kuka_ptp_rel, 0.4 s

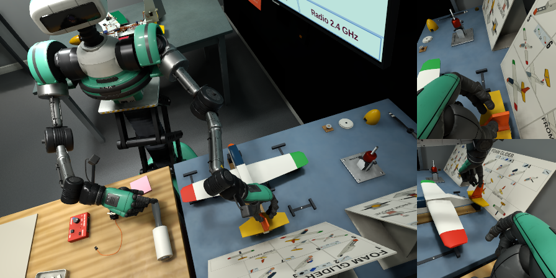R joints 56 2 -41 66 76 -65 -13, 522 151 152, -32 46 -83, 57 79 23, 39, tips 15 10 124, 15 84 125, 6 44 74, -10 41 65, -21 39 59. L joints 64 37 -37 52 12 -95 117, 617 524 129, 35 9 -93, 40 -91 6, 17, tips 16 -33 123, 23 -64 125, 6 -65 124, -10 -40 65, -21 -39 59. Torso joints 312. Base. Camera 851 443 861, -60 -8 -79, 5 99 -14

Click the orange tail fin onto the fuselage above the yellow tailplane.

R: PTP_REL {A1 0.07, A2 -0.08, A3 0.03, A4 -0.26, A5 0.06, A6 0.00, A7 -0.15}
R: GRIP(38.9)
L: PTP_REL {A1 -1.32, A2 -1.11, A3 0.02, A4 -2.35, A5 -0.64, A6 2.76, A7 1.00}
L: GRIP(23.6)
L: SET_little({little_x -0.2, little_y 0.2, little_z 1.2})
